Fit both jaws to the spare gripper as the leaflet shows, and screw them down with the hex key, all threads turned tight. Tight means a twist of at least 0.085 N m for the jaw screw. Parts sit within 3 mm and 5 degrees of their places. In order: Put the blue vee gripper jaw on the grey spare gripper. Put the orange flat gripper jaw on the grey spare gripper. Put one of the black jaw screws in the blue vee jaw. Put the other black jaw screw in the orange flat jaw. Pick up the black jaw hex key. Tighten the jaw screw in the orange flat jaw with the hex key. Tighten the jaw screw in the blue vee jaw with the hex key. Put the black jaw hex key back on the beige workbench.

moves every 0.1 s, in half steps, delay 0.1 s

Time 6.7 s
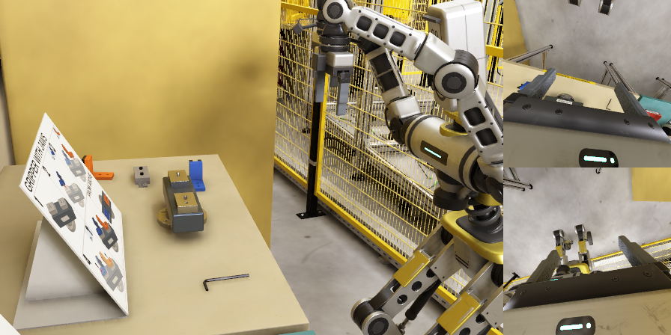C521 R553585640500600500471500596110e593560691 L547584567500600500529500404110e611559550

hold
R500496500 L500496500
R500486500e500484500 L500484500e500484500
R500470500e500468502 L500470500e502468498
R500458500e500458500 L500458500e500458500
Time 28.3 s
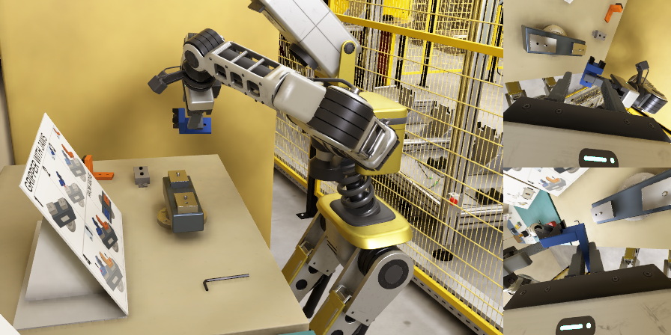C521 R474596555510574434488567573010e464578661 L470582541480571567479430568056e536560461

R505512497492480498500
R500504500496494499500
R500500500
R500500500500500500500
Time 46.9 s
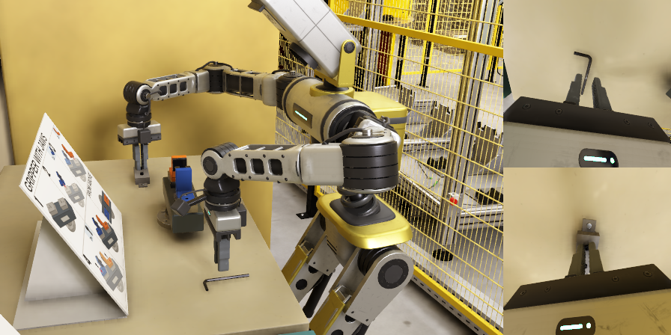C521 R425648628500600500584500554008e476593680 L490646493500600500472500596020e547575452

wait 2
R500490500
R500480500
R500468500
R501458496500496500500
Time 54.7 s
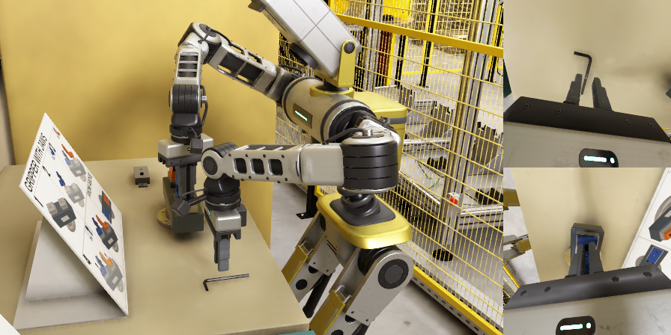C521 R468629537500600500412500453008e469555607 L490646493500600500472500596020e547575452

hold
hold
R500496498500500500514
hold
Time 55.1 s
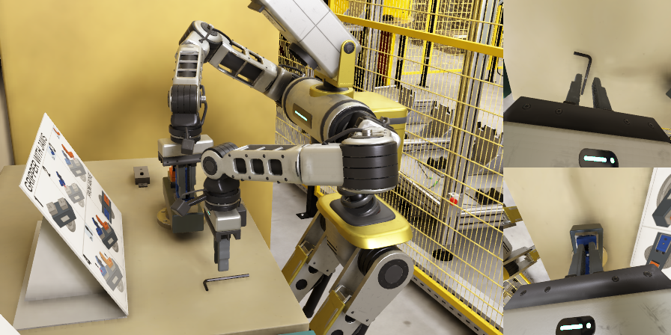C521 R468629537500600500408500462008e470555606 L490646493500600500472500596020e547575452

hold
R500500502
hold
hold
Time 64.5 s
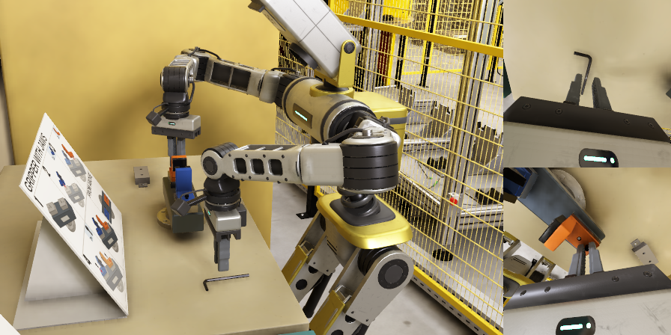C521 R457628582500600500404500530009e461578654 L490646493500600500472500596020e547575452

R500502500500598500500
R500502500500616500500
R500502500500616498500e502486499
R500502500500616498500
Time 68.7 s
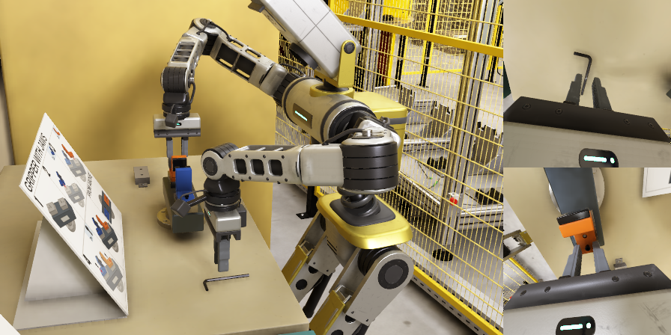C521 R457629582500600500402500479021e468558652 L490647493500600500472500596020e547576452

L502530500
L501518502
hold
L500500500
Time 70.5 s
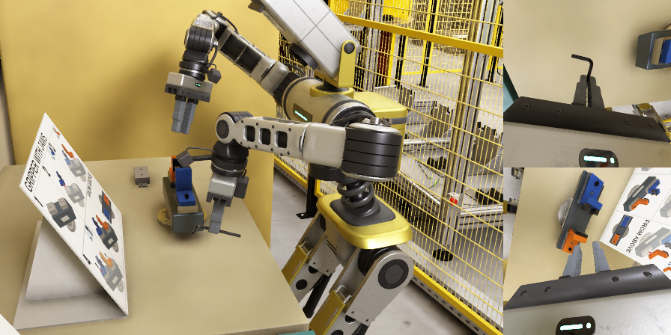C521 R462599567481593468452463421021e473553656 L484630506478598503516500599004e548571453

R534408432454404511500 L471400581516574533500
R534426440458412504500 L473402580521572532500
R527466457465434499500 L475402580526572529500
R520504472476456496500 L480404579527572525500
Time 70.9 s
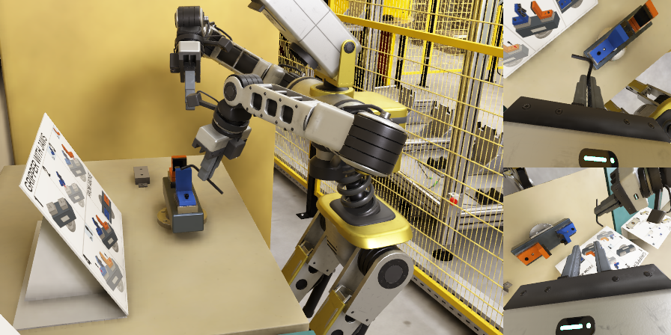C521 R469581554510576436511435425024e469561658 L478608523464588532566500575004e548568454

R509512488488478497500 L484422572528564520500e466500510
R503506497 L487450561526554513500
L491484545520542509500
L494508532515528506500
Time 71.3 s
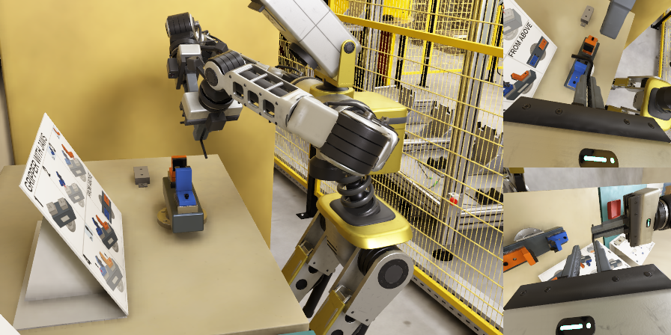C521 R471583551520571432521429433024e465567657 L475593538475575562592500538004e541568456

L496510516508514502500
L499504504
R500500500
hold
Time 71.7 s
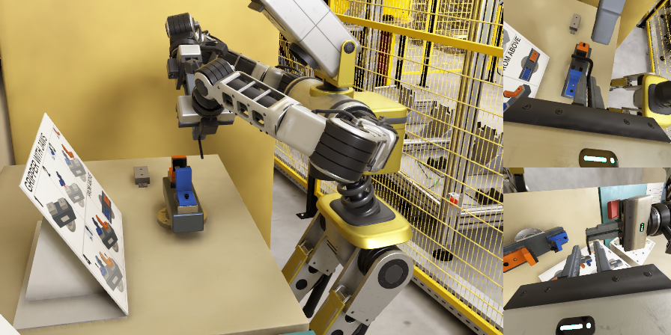C521 R471583552520571432520429432024e465567657 L474595541480571567596500529004e537571456

hold
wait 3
R502510490
R507520479500500498496
R510530469
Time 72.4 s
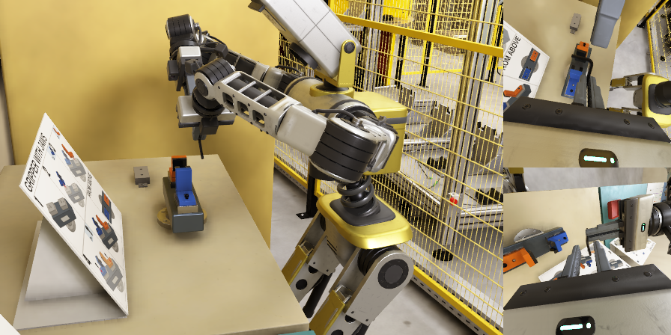C521 R472584550520571432520429432024e465568656 L474595541480571567596500529004e537571456

R509536465
R507530471
R507520481
R504510491e501494496
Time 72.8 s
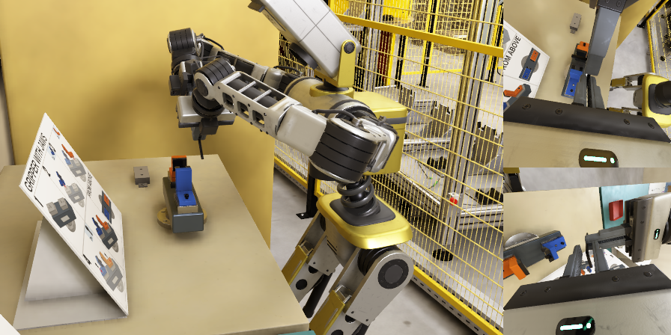C521 R474591544521571432520429432020e463569651 L474595541480571567596500529004e537571456

hold
hold
R498498500500500500479
hold
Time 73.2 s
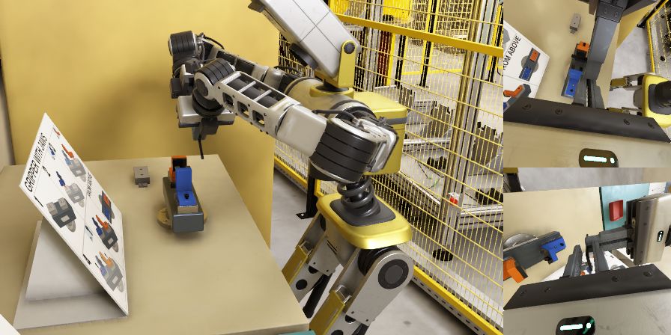C521 R474592543521571432520429432018e463568651 L474595541480571567596500529004e537572456

R500500500
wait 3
L500500500502500500517
hold
hold
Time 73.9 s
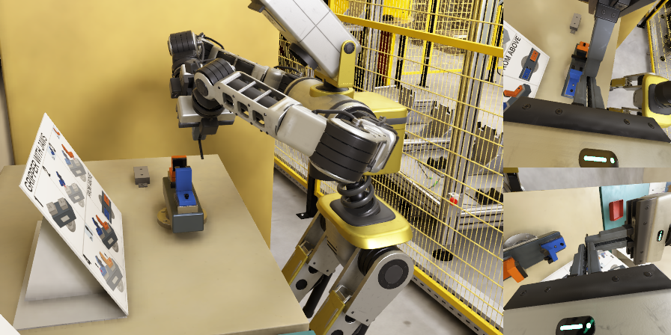C521 R474592543521571432520429432004e463568651 L474595541479571567596500529016e538572456

hold
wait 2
R500500506504488501500 L502490490
R500502515508470502500 L505480479
R497506526511444505500 L511470457
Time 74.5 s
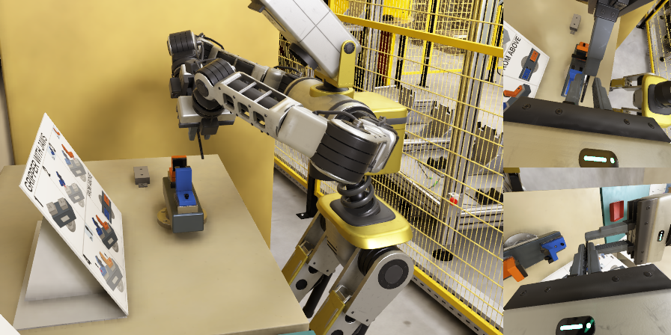C521 R474592543523572434522430432004e463568650 L475594540480571568596500529021e538572456

R496508540516422510500 L518466437498500500500
R494508546517408515500 L522476413
R492506549514404518500 L524492397e563518481
R487506550511402521500 L522500396
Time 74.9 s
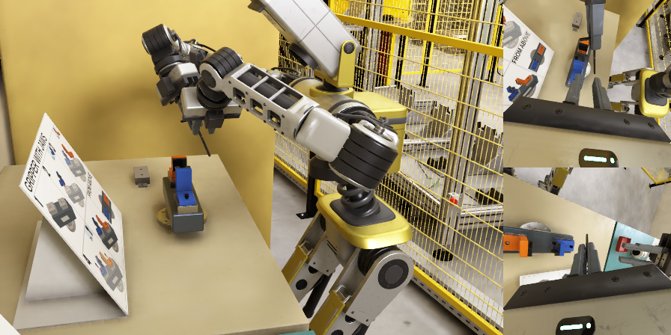C521 R473593551546580461560440448004e459572640 L478588527479571567596500530021e547574453

R485506552509400523500e504476443 L521500410
R481506551504400524500e516446461 L516502436
R477502550500402525500e526428480 L510502459
R476502547494402525500e532424498 L505500481
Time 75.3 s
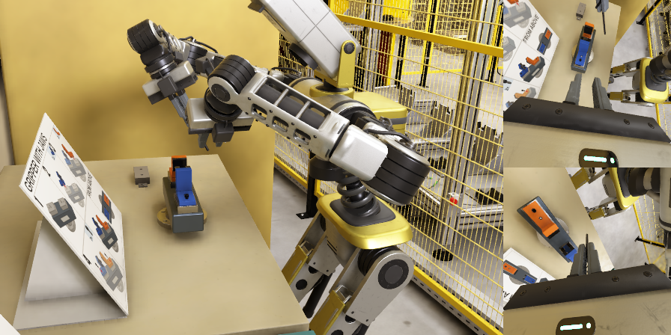C521 R469595562546589502589454504004e460567629 L483588507479571567596500530021e557578450

R475502543490402522500e536426511
R474504539487400519500e540430522
R474508537483400516500e532450537
R477514533480402514500e512486550
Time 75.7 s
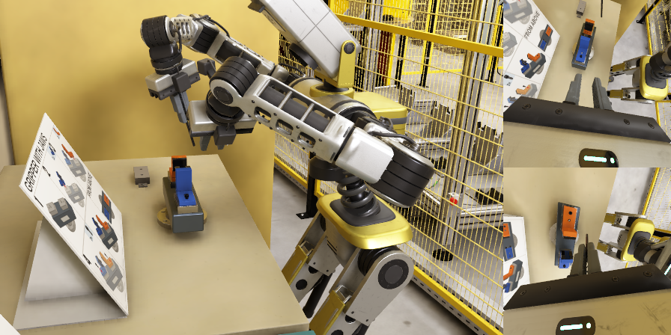C521 R465595571524595520573469560004e468551630 L484588505479571567596500529021e558578450

R480518528477402509500e497516559
R481522524477402502500e490534564
R484524523477404500500e488542563
R489526518482416498500e491542553
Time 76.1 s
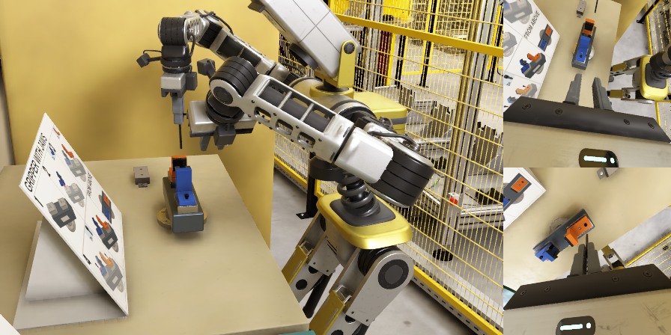C521 R459599578501599511503489599004e468552643 L484588505479571567596500529021e558578450

R493528513486434497500
R496530507492464498500
R499530504
R500518502500498500500 L500500500
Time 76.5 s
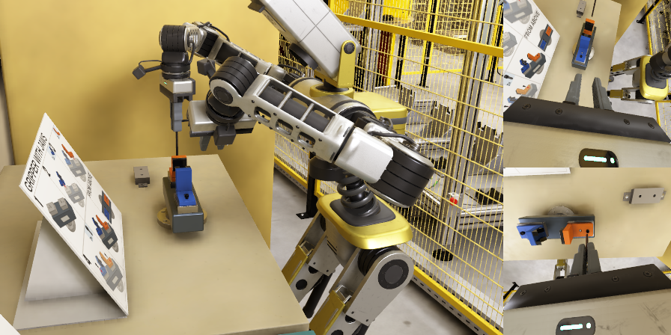C521 R457605581499600500456500590004e467560652 L484588505479571567596500530021e558578450

R500506500
R500500500
hold
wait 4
R498506501
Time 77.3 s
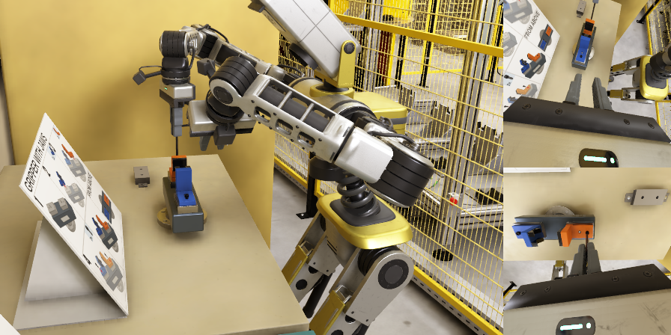C521 R457608581499600500456500590004e466562653 L484588505479571567596500529021e558578450

R498510501500500498500
R498512501
R500510500
R500510500
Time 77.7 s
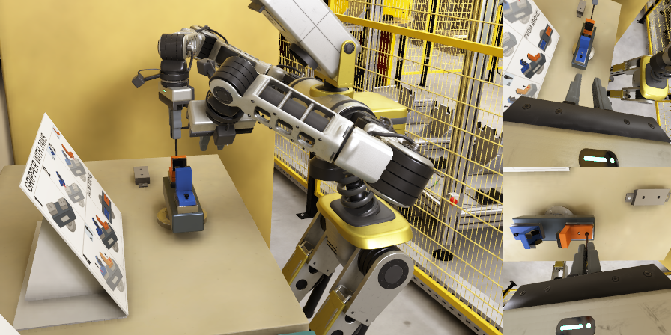C521 R457610582500600500456500590004e466563653 L484588505479571567596500529021e558578450

R500508500
R500506500
hold
hold
R500500500500548500500
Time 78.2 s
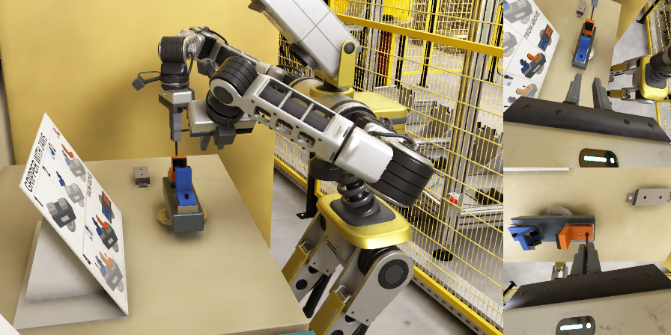C521 R457611582500600500456500590004e465563653 L484588505479571567596500529021e558578450

R500500500500594500500e510480502
R501500502500608500500
R501500502500610500500
R500500500500612500500e510478501
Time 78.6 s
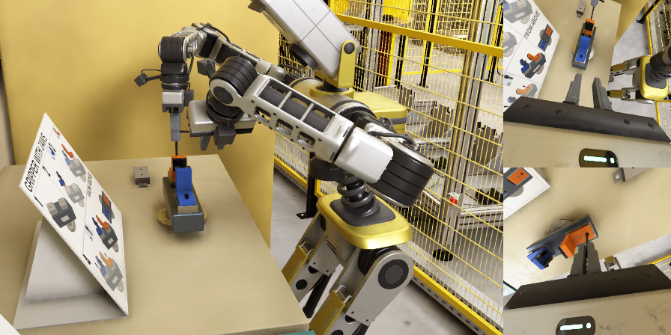C521 R457611582500600500509500600004e467560653 L484588505479571567596500529021e558578450

R500500500500610500500
R500500500500610500500
R500498500500610500500e515474498
R502500500500610500500
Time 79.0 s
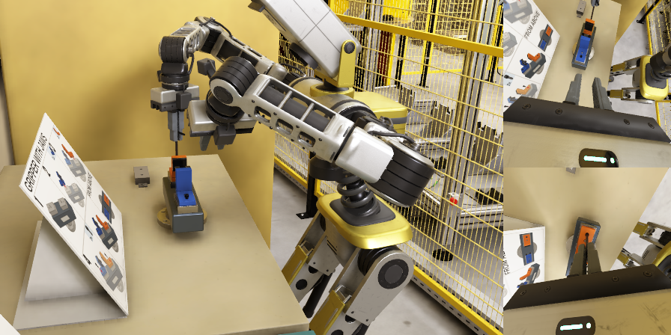C521 R457611582500600500581500559004e469556653 L484588505479571567596500529021e558578450

R502500500500612500500
R502500500500610500500e516474496
R500500500500610500500
R500500500502610500500
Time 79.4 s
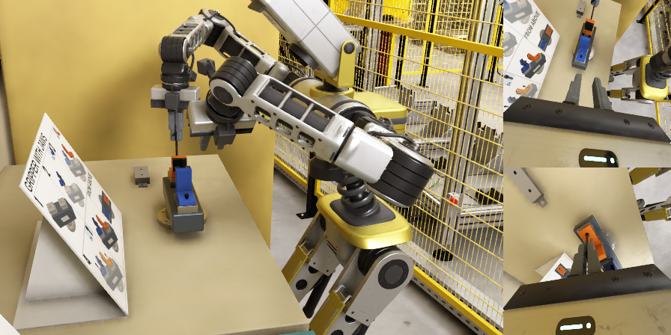C521 R457611582500600499598500480004e472551653 L484588505479571567596500529021e558578450

R500500500502610500500e518470488
R500500500500612500500
R500500500500612500500
R500500500502610500500e522468485
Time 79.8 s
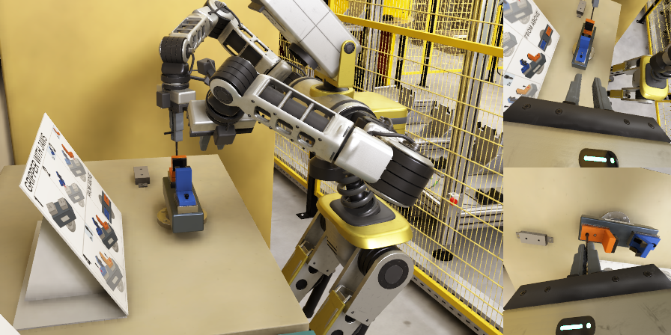C521 R457611582500600499550500413004e476545651 L484588505479571567596500529021e558578450

R500500500502610500500
R500500500502610500500e511486490
R500500500500610500500e498502500
R500500500500610500500e499500498
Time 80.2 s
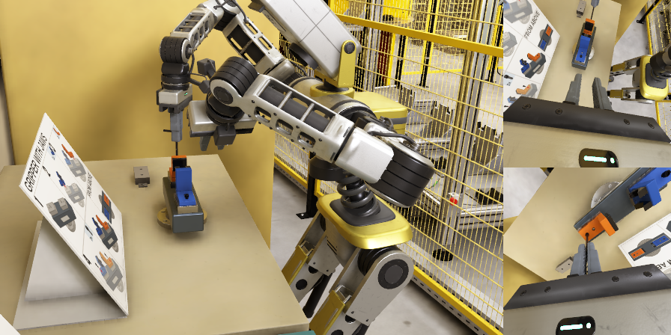C521 R457611582500600500469500405004e480540648 L484588505479571567596500529021e558578450

R500500500500610500500e501498496
R500500500500610498500
R498498500500602498500
R500494500
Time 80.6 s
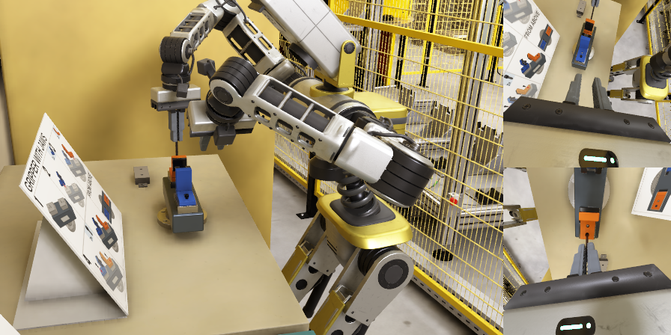C521 R457611581500600500413499450004e481539648 L484588505479571567596500529021e558578450

R500488500502502500500
R500490500500488500500
R500496500500494500500
hold
